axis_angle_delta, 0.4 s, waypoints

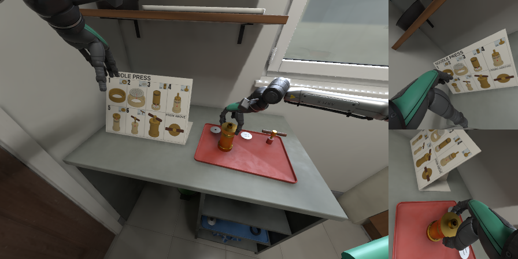R 547 -267 121, 1 0 -100, 93 36 1, 60, tips 15 9 125, 24 84 125, 6 84 125, -10 42 56, -22 41 51. L 589 138 318, 0 0 -100, -100 0 0, 96, tips 15 12 123, 21 -106 124, 4 -106 125, -13 -107 122, -28 -104 102. Base. Camera 162 -19 450, 76 -18 -63, -21 -98 3

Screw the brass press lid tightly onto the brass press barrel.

right position: 0.0 0.0 -1.0; rotation: 0.36 -0.09 -0.93 0.6; gripper: 4.5; thumb: 0.3 4.1 -1.0; index: -0.2 -2.3 -0.3; middle: 0.0 -2.0 -0.5; ring: 0.0 0.0 0.0; little: 0.0 0.0 0.0
left position: 0.0 0.0 0.0
base: 0.0 0.0 0.0
